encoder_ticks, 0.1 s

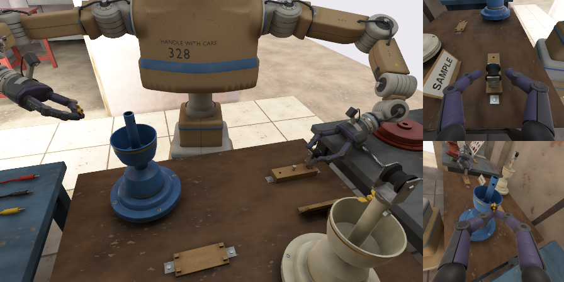R joints 66 82 -61 106 -33 43 137, 419 -276 983, 30 89 -33, 93 -20 31, 0, tips 0 -6 146, 0 7 146. L joints 67 81 -93 90 -30 52 125, 353 348 807, 19 -86 -47, -98 -22 0, 42, tips 0 30 146, 0 -29 146. Torso joints 394. Base. Camera 889 9 1263, -79 3 -61, 4 100 1
2795,2976,1350,3254,1678,2533,3604,0,0,-6,146,0,7,146,2813,2969,988,3073,1703,2642,3474,42,0,30,146,0,-29,146,394,0,0,2048

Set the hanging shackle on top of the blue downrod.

2795,2976,1350,3254,1678,2533,3604,0,0,4,141,0,-9,138,2808,2967,989,3075,1709,2638,3477,36,0,26,146,0,-25,146,394,0,0,2048
